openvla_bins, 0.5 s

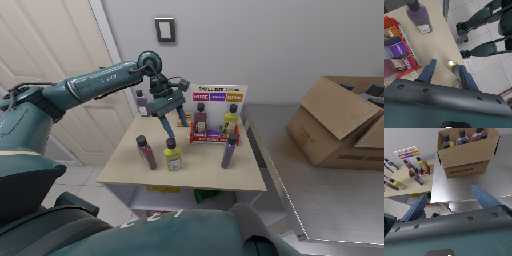R 507 112 23, -7 -11 99, 100 -1 7, 110. L -48 3 441, 32 85 41, -65 51 -56, 56. Base. Head 20 42. Camera 508, 0 -74 -67

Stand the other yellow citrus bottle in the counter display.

128 128 128 128 128 128 255 105 138 118 130 156 156 130 128 128 128 128 128
